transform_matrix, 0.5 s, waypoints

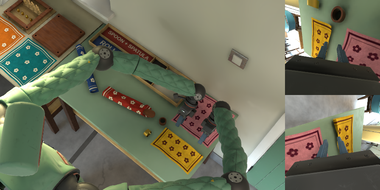R 731 -374 56, -56 0 -83, -83 0 56, 31. L 734 -228 58, -55 0 -83, 83 -1 -55, 31. Base. Camera 16 -562 1809, 36 30 -88, 64 -77 0
right matrix: -0.001 -0.828 -0.561 0.731 -1.000 0.000 0.002 -0.374 -0.002 0.561 -0.828 0.056; gripper: 0.031
left matrix: 0.005 0.832 -0.555 0.734 1.000 -0.006 -0.001 -0.228 -0.004 -0.555 -0.832 0.058; gripper: 0.031
base: 0.000 0.000 0.000

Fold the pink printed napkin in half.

right matrix: -0.001 -0.924 -0.382 0.763 -1.000 -0.002 0.005 -0.375 -0.006 0.382 -0.924 0.076; gripper: 0.038
left matrix: 0.005 0.927 -0.374 0.767 1.000 -0.004 0.004 -0.228 0.002 -0.374 -0.927 0.078; gripper: 0.038
